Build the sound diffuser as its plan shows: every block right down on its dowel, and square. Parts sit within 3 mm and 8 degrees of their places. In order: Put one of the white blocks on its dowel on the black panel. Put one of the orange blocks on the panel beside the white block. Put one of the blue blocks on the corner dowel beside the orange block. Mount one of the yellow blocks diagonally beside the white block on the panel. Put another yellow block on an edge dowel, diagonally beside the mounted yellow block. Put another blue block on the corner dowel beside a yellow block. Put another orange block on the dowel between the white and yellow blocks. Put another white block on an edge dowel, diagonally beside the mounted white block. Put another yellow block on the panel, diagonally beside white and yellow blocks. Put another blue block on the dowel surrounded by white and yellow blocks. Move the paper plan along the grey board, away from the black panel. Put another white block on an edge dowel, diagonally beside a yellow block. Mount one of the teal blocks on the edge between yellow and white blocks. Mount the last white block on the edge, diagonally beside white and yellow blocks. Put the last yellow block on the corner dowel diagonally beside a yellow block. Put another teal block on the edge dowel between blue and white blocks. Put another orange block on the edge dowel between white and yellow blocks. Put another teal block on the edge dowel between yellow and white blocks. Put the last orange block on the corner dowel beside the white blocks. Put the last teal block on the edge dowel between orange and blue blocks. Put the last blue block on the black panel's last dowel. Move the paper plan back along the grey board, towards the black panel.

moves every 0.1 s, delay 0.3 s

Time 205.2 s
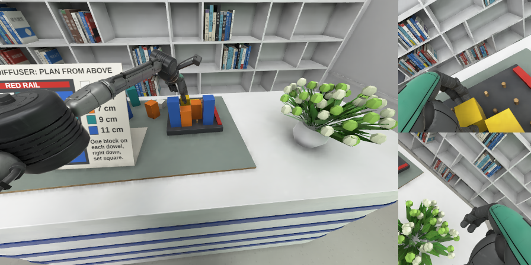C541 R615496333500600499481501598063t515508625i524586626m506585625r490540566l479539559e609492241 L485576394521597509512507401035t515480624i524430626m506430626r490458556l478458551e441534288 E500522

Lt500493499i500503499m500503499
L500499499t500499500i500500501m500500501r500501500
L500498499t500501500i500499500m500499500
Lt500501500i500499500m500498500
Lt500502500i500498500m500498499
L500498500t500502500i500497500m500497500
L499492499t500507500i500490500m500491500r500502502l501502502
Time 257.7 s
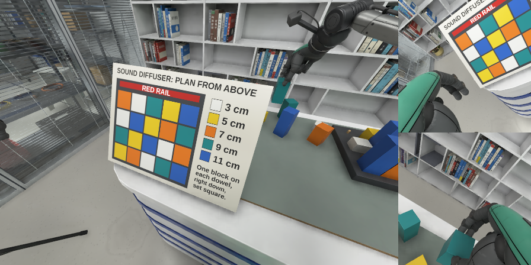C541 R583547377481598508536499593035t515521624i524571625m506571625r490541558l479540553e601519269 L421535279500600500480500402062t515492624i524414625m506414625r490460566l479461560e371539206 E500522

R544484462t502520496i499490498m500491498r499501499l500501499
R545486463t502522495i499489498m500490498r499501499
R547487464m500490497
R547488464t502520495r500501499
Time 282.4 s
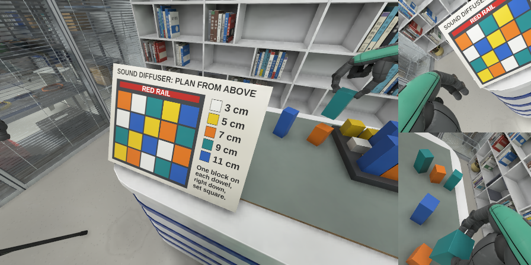C541 R614546346500600501437499577035t515521624i523571625m506571625r490542556l478542551e617524252 L421535279500600500480500402062t515492624i524414625m506414625r490460566l479461560e371540206 E500522

R520485462499480500500t501521495m500490497
R518486465499481500500t501520495i499490498
R516488468499483500500t501519496m499491497
R512491475499486500500t502517496i499492498m499492497
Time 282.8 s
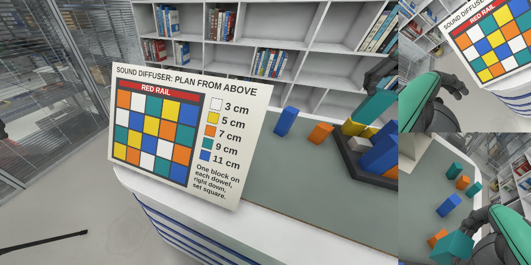C541 R622539330501600501418500557035t515521624i524570625m507570625r490543556l478542551e619522247 L421534279500600500480500402062t515492624i524414625m506414625r490460566l479461560e371539206 E500522

R509494482500490500500t501515497
R504498490m500493498
R502499496499498500500
hold
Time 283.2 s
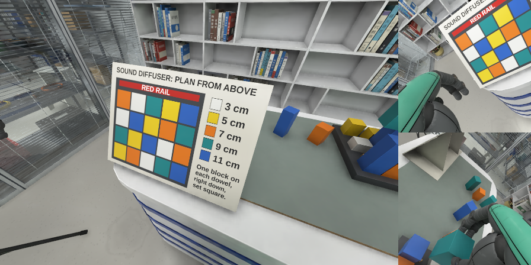C541 R627536320501600501408500540035t515520624i523571625m506570625r490543556l478542551e620521246 L421534279500600500480500402062t515492624i524414625m506414625r490460566l479461560e371539207 E500522

Rm500492498
hold
R499501500
R498503501500500499500
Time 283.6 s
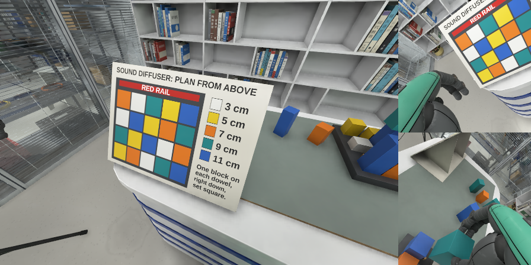C541 R628536319501600501407500538035t514520624i523570625m506570626r490543556l478542551e620521246 L421534279500600500480500402062t515492624i524414625m506414625r490460566l479461560e371539206 E500522

R498507501
R499512500500501499500
R500519499t502514498i500493499m499493498
R500525498
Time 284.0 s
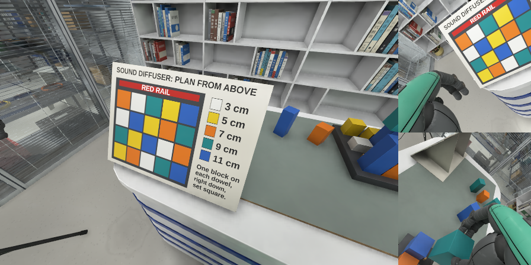C541 R627537320502600500407501538035t514520624i523570625m507570626r490543556l478542551e620522245 L421534279500600500480500402062t515492624i524414625m506414625r490460566l479461560e371539207 E500522

R499528498
R499529498t501513498
R500529499t501512498i499494499m500494498
R500529500t500511498m500495498
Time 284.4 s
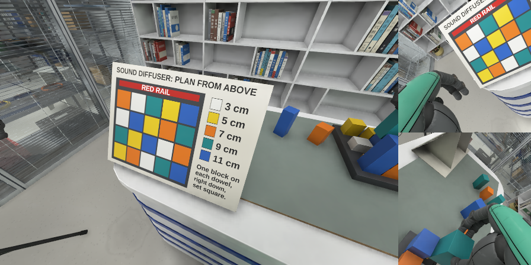C541 R627547319502600500408502539035t515520625i524571626m506570626r490543556l478542551e622526241 L421534279500600500480500402062t515492624i524414625m506414625r490460566l479461560e371539207 E500522

R500526500t500510499i499495499
R501520500m500496499
R501514500t501509498
R501511500i500496499
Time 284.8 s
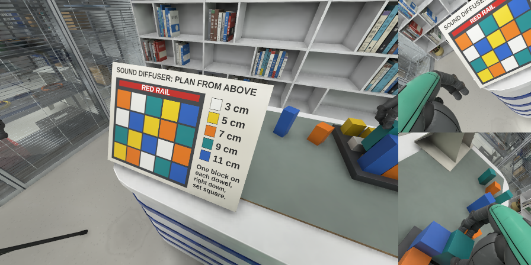C541 R627558319502600500408502539036t515520625i524571626m506570625r490543556l478542551e624529238 L421534279500600500480500402062t515492624i524414625m506414625r490460566l479461560e371539207 E500522

R500510500t501508498r499500501
R500510500t501510499i500495499l500500501
R500508500t501515498i499493499m500493498e501498498
R500504500t501518496i499491498m500491497
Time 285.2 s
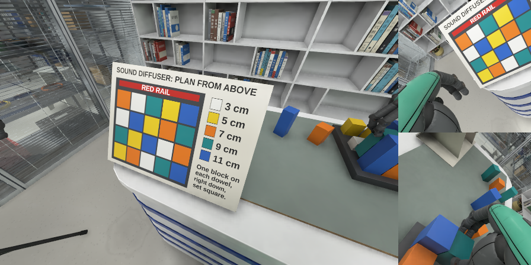C541 R627564319502600500408502539036t515520624i524571626m506571626r490543556l478542551e624531237 L421534279500600500480500402062t515492624i524414625m506414625r490460566l479461560e371539207 E500522

Rm499492497r500500499l500500499
Rt501514497i499493498m499493498
Rt501513497
R500498499t502513498
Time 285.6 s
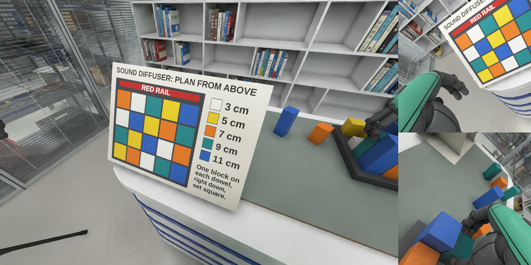C541 R627566319502600501408502539035t514520624i524570625m506570625r490543556l478542551e624530237 L421534279500600500480500402062t515492624i524414625m506414625r490460566l479461560e371539207 E500522

R500490499t502515497
R500479500t502518496i499492498m500492497
R500464501
R500452500i499491498
R499444500t501518496m500492498
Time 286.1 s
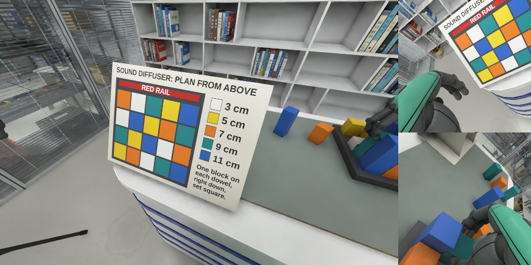C541 R627562319502600501408502539035t515520624i524570625m506570625r490543556l478542551e624530237 L421534279500600500480500402062t515492624i524414625m506414625r490460566l479461560e371539207 E500522

R496444500498499500500t501519496
R483459501494499501500
R467477501488500502500t501518496
R453494501484500502500e493494513
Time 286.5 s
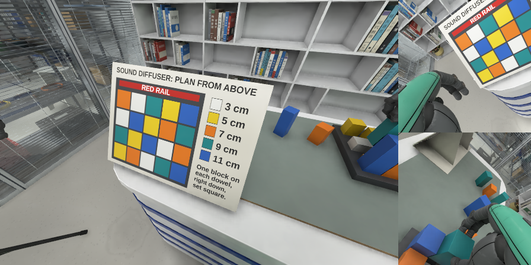C541 R627542319501600500408501538035t515520624i524570625m506570626r490543556l478542551e621524243 L421534279500600500480500402062t515492624i524414625m506414625r490460566l479461560e371539207 E500522

R446505501482499503500e493497511
R448519501483499503500t502517497
R455532501485500503500
R466544501488500503500
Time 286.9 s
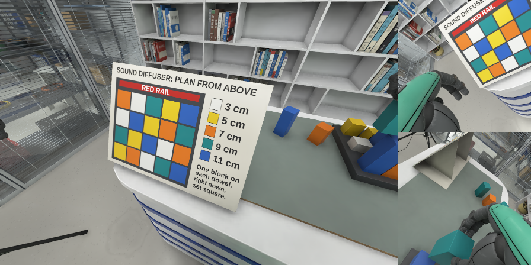C541 R610537319498598481407506537035t514520624i524570625m506570626r490543556l478542551e618521249 L421534279500600500480500402062t515492624i524414625m506414625r490460566l479461560e371539207 E500522

R477551500492500502500t502516497i500492499m499493498
R487552499495500502500t501515497
R493547499t501514497i499493498
R497536500499500501500t501513497i499493498m500494498
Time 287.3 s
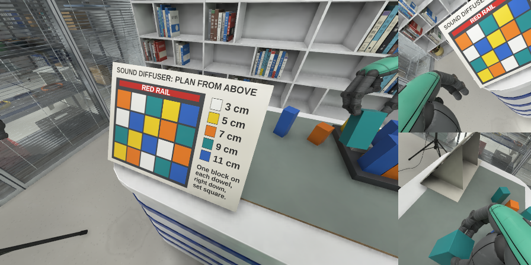C541 R596550319496594465407509535035t515520624i524570625m506570626r490543556l478542551e617526251 L421534279500600500480500402062t515492624i524414625m506414625r490460566l479461560e371539206 E500522

R499525500t501512498i499494498m500495498
R500513500t501513498m500494498
Rt502517497i499492499m500493498
Rt502519496i499491499m500491498r500501500
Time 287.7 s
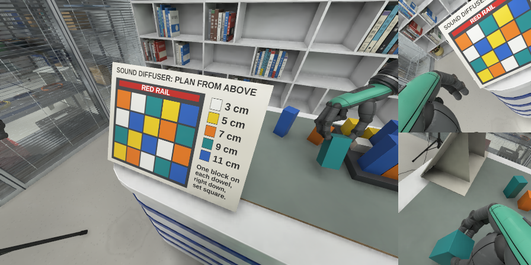C541 R593567319495592462407509535035t515520624i524570625m506570626r490543556l478542551e618531251 L421534279500600500480500402062t515492624i524414625m506414625r490460566l479461560e371539207 E500522

Rt502520495i499490498
Rt501517496i499491497
R499499498504500499500t501514497i499493498m500493497
R499500494510500498500t501512498m500494498
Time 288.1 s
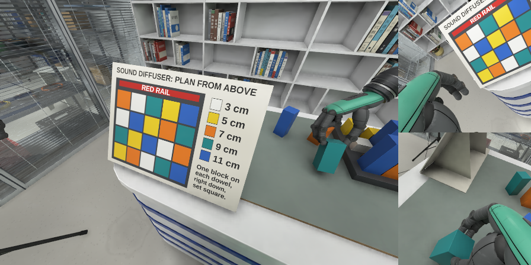C541 R593569319495592462407509535035t515520624i524571626m506570626r490543556l478542551e618532250 L421534279500600500480500402062t515492624i524414625m506414625r490460566l479461560e371539207 E500522

R499500491516500498500t501513498
R499500490518500498500t501516497i500492499m499493498
R499500490519501498500t501517497
R498500490518500498500i499492498
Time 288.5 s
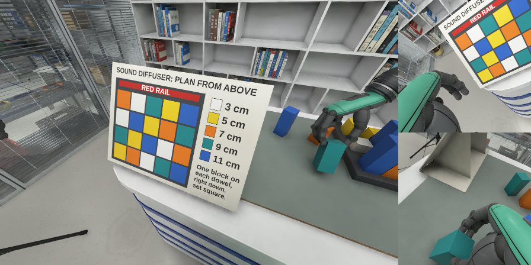C541 R593570318497595470407508535035t515520624i523570625m506570625r490543556l478542551e622532243 L421534279500600500480500402062t515492624i524414625m506414625r490460566l479461560e371539206 E500522

R499502492514500498500t501515497m500493498
R499504496508500499500t501514497i499493498
R500505499t501513498i500494499m500494499
R500505500m500494498
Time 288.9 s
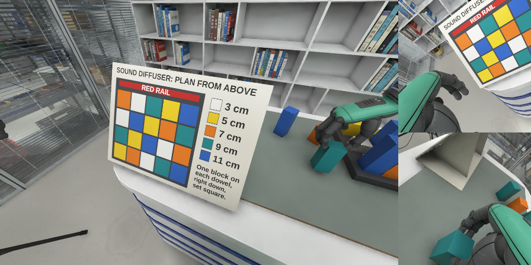C541 R593570315500600495407502537035t515520624i524570626m506570626r490543556l478542551e626533230 L421534279500600500480500402062t515492624i524414625m506414625r490460566l479461560e371539207 E500522

R500503500
hold
Rt501512498
Rt501511498
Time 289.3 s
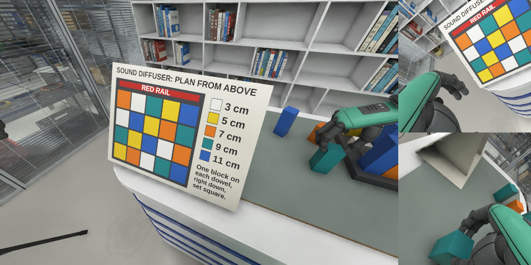C541 R593572315501600500407501537035t515520625i524571626m506571626r490543556l478542551e627533228 L421534279500600500480500402062t515492624i524414625m506414625r490460566l479461560e371539206 E500522

Ri499494499m500495499
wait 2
Rm499494498
hold
R501501500
hold
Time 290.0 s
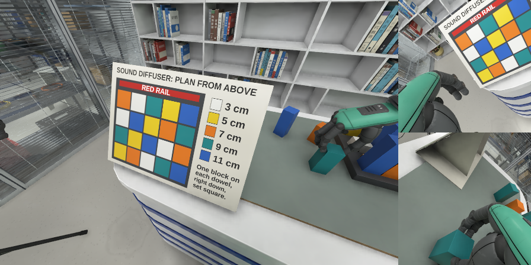C541 R593572315501600500407501537036t515520625i524571626m506571626r490543556l478542551e627533228 L421534279500600500480500402062t515492624i524414625m506414625r490460566l479461560e371539207 E500522

Rt501512498
Rt501513497
Rt501510499i499495499m500496499
R500500500t500503500i500498500m500498500
R500499500t500499500i500501500m500501500
Rt500499500
Rt500498500i500502500m500502500
R500499500t500498500i500502500m500502500
R500497500t500495500i500507500m500507500r500499501l500499501
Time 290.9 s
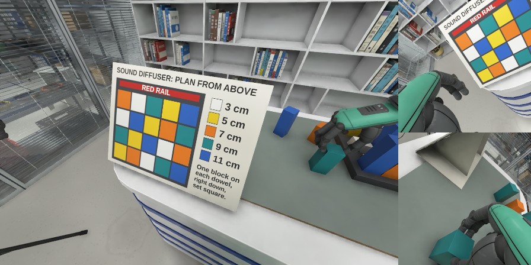C541 R593572315501600499407501537039t515518625i524572626m506572626r490543556l478542551e627533228 L421534279500600500480500402062t515492624i524414625m506414625r490460566l479461560e371539207 E500522

R500491500t500490500i500511500m500511500r500500503
R498484502500501500500i500511500m500511500r500499504l501498505
R488479511500505500500r500497505l501499503
R476479523500511500500m500503499r500498506l501499506e496493519
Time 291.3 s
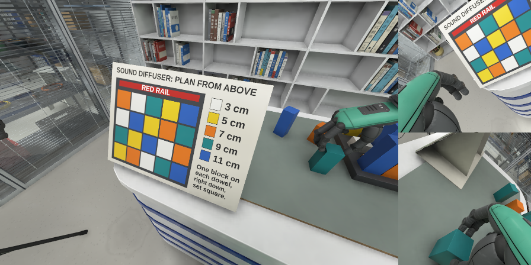C541 R593571315501600499407501537050t515513625i524579626m506579626r490543557l477541552e626533228 L421534279500600500480500402062t515492624i524414625m506414625r490460566l479461560e371539207 E500522

R466483532500515500500
R461488537500517500500l501500504
R459493538500518500500r500500502
R459495539501519500500
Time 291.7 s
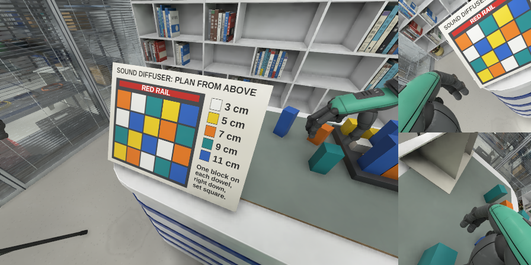C541 R585563323501600499413501549063t515508625i524586626m506586625r490540564l478539558e625531235 L421534279500600500480500402062t515492624i524414625m506414625r490460566l479461560e371539207 E500522

R459496539501519500500
R459496538501518500500
R459496538501518499500e476488535
R459497539501519499500
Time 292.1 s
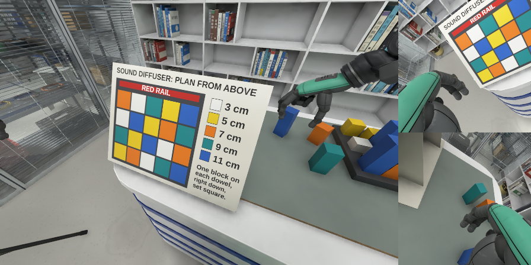C541 R569561339500600499428501569063t515507625i524586626m506586625r490541566l479539560e619529249 L421534279500600500480500402062t515492624i524414625m506414625r490460566l479461560e371539207 E500522

R459497539502519500500
R459500539501519500500
R459501539501518500500
R460504538501518500500
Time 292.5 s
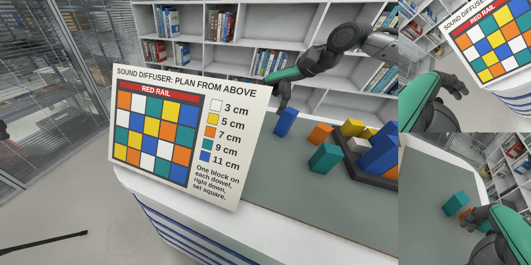C541 R552560354500600499447501585063t515508625i524586626m506586625r490541566l479539560e608525264 L421535279500600500480500402062t515492624i524414625m506414625r490460566l479461560e371539207 E500522

R464509534502516500500e458493527
R470513529502514499500e462497521
R480515520501510499500
R489517510
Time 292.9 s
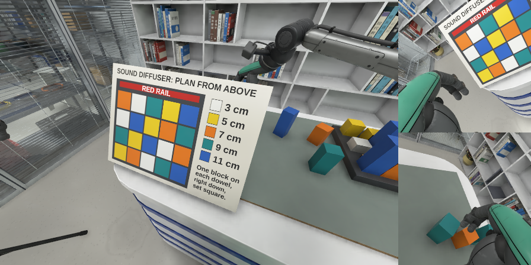C541 R537561369499600499469501595063t515508625i524586626m506586625r490541566l479539560e591522277 L421535279500600500480500402062t515492624i524414625m506414625r490460566l479461560e371539206 E500522

R496512504501502500500
hold
hold
hold
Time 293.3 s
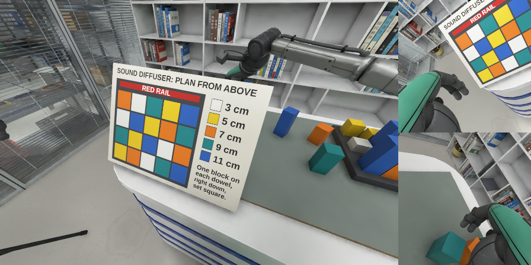C541 R531567375500600499478501597063t515508625i524586626m506586625r490541566l479539560e583523281 L421535279500600500480500402062t515492624i524414625m506414625r490460566l479461560e371539206 E500522

hold
R501506500t500504500i500496500m500495501
R500511499t500510500i500490500m500489501
R500514499t500511500i500490500m500488500
R500512500t500510500i500489500m500489500
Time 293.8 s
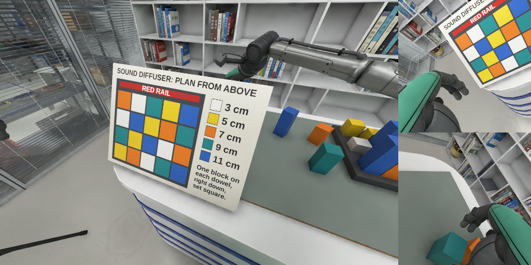C541 R531567375500600500478500597063t515508625i524586626m506586625r490541566l479539560e583524281 L421535279500600500480500402062t515492624i524414625m506414625r490460566l479461560e371539206 E500522

R501508500t500508500
Rt500503500i500495500
Rt501506499i499495499m500496499
R500499499t502521495i498488497m500489496r500500497l500500498
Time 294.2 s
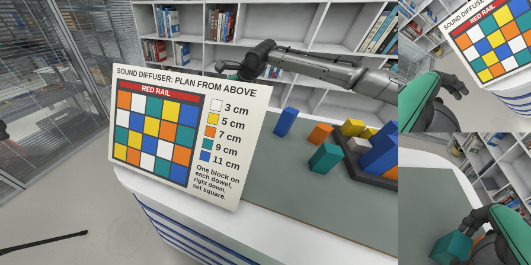C541 R531572375500600500478500597039t515519625i524573626m506573626r490541566l479539560e584526281 L421535279500600500480500402062t515492624i524414625m506414625r490460566l479461560e371539206 E500522

R500490500t503531490i498484496m500484494
R500478500t502526492i499487496m500487495r500500497l501500497
R502462499t501523494i499487497m499487496r500500497e499484498
R506453496500498500500t501519495i499488497m499489496l501501498e501480496
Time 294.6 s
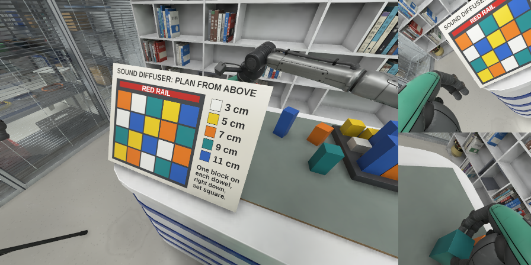C541 R531572375500600500478500597035t515521625i523571626m506571625r490541564l479539559e584526281 L421535279500600500480500402062t515492624i524414625m506414625r490460566l479461560e371539206 E500522

R515451491500495500500t501517496i499490498m499490497r500500497l500500498e510480491
R526455485500492501500t501515497i499492499m500491498l500500498
R538468479499490500500t501513498i499493499m500493498r500501497l500500498
R545478475499488500500t501512498l500501498
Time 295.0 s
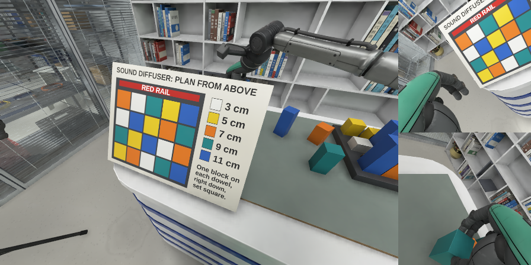C541 R534555374500600500475500597035t515521624i524570625m506570625r490540561l479540555e585518279 L421534279500600500480500402062t515492624i524414625m506414625r490460566l479461560e371539206 E500522

R549486473500486500500t501511498i499494499m500494498r500501497l500501498
R550489472500486500500t501510499i500495499l500501498
R550490471499486500500t500509499m500495499r500501498
R549490471499486500500l500501499e528503472
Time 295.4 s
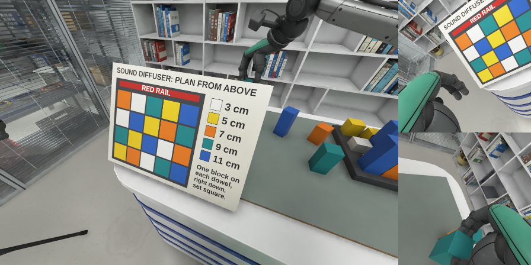C541 R548545365500600500462500593035t515520625i524570626m506570626r490541558l478540553e599518271 L421534279500600500480500402062t515492624i524414625m506414625r490460566l479461560e371539206 E500522

R549490472499486500500i499496499m499496499r500501500
R550490472499486500500t501508498l501500501
R550490472499485500500t501508499r500500501
R550490472499485500500r500500502
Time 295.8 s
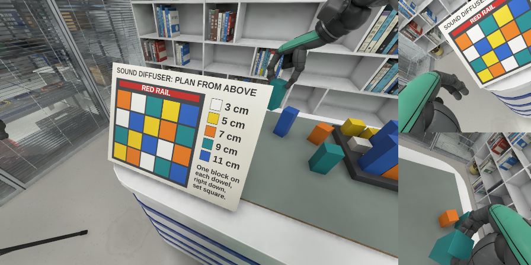C541 R570541353501600501443500582036t515519625i524570626m507570626r490542556l478542551e611520260 L421534279500600500480500402062t515492624i524414625m506414625r490460566l479461560e371539206 E500522

R549490472500486500500t501513498i500495499m500494498
R550490472499486500500t501516497i500494499m500493498r499500500
R550490472499486500500t501515497r499501498l500500499
R550491472499486500500t501513498e506496489
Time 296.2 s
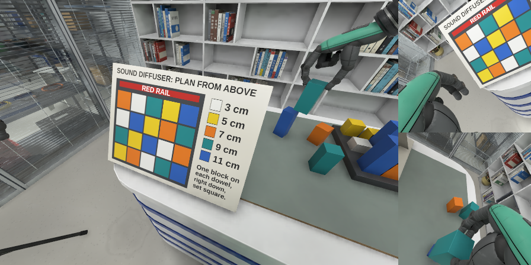C541 R587538343501600501430500571036t515519625i524570626m506570626r490542558l479541552e617523251 L421535279500600500480500402062t515492624i524414625m506414625r490460566l479461560e371539206 E500522

R550493472499486500500t501512498m500494498
R550494472499486500500t501511498i499494499
R546497474499487500500t501510498i499495499
R540502477500489500500m500495498
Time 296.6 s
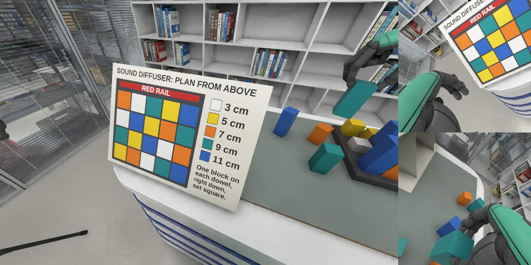C541 R609533330500600501416500554035t515520625i524570626m506570626r490543556l478541551e619522247 L421534279500600500480500402062t515492624i524414625m506414625r490460566l479461560e371539206 E500522

R529507484500491499500t500509498
R519511490499494499500t500512498m500494498
R508508496t501515497i499493498m499493498
R503504498t501518497m499492498
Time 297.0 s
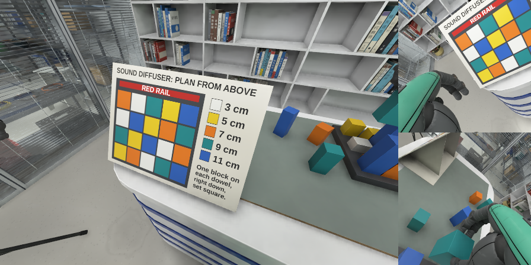C541 R625534320500600502409499540036t515519624i524570626m506570625r490543556l478541551e620522246 L421534279500600500480500402062t515492624i524414625m506414625r490460566l479461560e371539207 E500522

Ri499492498
Rt501518496m500491497
Rt501517496m500491497
R499500501500500499500t501515497i499493498m500492497
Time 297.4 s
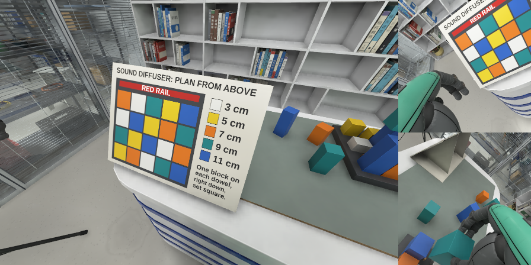C541 R628536319500600501408500538035t515520624i524570625m506570626r490543556l478541551e620522246 L421534279500600500480500402062t515492624i524414625m506414625r490460566l479461560e371539206 E500522

R498502501501500498500t501514498i499493499m500493498
R497507501501500497500
R499513500
R500519499
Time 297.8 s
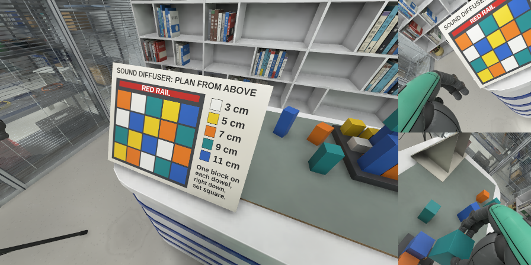C541 R627537320502600501408501538035t515520624i524570625m506570626r490543556l478541551e620522246 L421534279500600500480500402062t515492624i524414625m506414625r490460566l479461560e371539206 E500522

R500525498t501511498i500494499m500494498
R499528498t500510498i500495499m500495498
R499529498t500508498i500496499
R500529499t500508499m500496499r500500501
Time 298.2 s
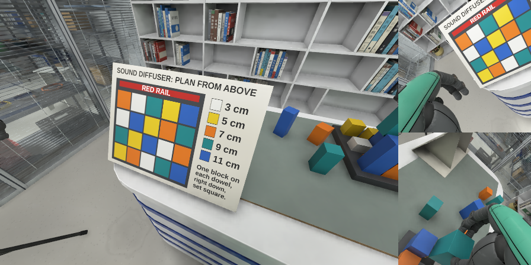C541 R627544319504600501408503538035t515520625i524570626m506570626r490543556l478541551e622526242 L421534279500600500480500402062t515492624i524414625m506414625r490460566l479461560e371539206 E500522

R500529499t501509499m500495499l500500501
R501526500t501515498i499494499m499493498
R501520500t501517497i499493499m499492498r500500499
R501514501501500501500t501515497l500500499
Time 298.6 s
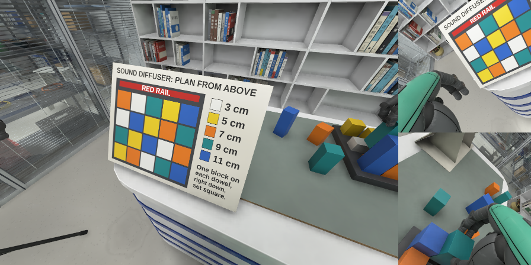C541 R627556319504600501408503538036t515519625i524570626m507570626r490543557l478541552e624530238 L421534279500600500480500402062t515492624i524414625m506414625r490460566l479461560e371539207 E500522

R500511500t501512498i499494499m500493498
R500510500t501510498i500495499m500494498
R500511499t500508499i500496499m500495498
R500508500t500507499m500496499r500500501l501500501
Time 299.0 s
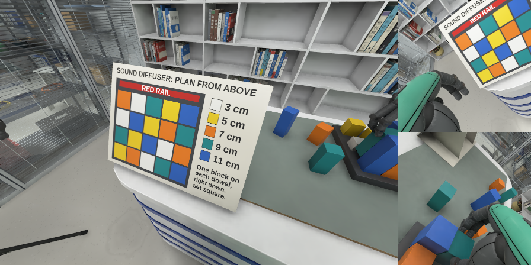C541 R627563319503600502408502538035t515520625i524570626m506570626r490543556l478541551e624531237 L421534279500600500480500402062t515492624i524414625m506414625r490460566l479461560e371539206 E500522

R500504500t500507499i500497499
Rt501508499m500496499r500500502l501500502
Rt501509498i499496499m500495498r500500501l501500501
Rt501513498i499495499m500494498r500500499
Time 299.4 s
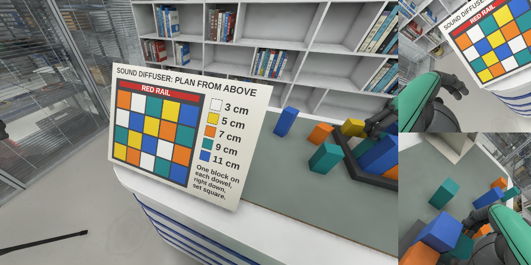C541 R627566320503600502408502538036t515519625i524570626m506570626r490543557l478541552e625532236 L421534279500600500480500402062t515492624i524414625m506414625r490460566l479461560e371539207 E500522

Rt501510498i499496499m500495498r500500499l500500499
Rt500503500i500499500m500498500
R500499499t500499500i501501500m500501500r500500501l500500501
Rt500498500i501502500m500502500l500500501
Rt500498500i500502500m500502500
R500499500t500497500i500503500m500502500
R500497500t500495500i500506500m500507500r500500501l500500501
R500492500t500491500i500511500m500512500r500498503e500495502
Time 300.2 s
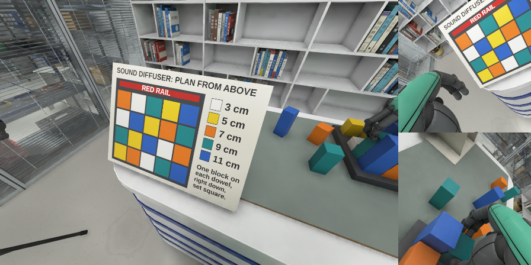C541 R627566319503600502408502538040t514517624i525572625m506572626r490542558l478541553e625532236 L421534279500600500480500402062t515492624i524414625m506414625r490460566l479461560e371539206 E500522

R500484501500501500500t501492500i499511500m500511500r500498504l501498503e499493503
R497472505500504500500t501495500r500500502l501498503
R494466509500507500500r500500502l501499503
R489474515500512500500r500500502l500500503
